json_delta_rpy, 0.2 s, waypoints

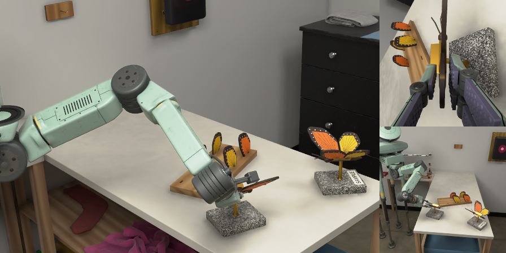R 782 -95 121, 32 78 -54, 18 -61 -77, 16. Camera 534 -1388 852, 11 92 -39, 99 -13 -4

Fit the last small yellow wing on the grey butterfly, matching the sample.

{"arm": {"position": {"x": -0.9, "y": -0.7, "z": 1.1}}}
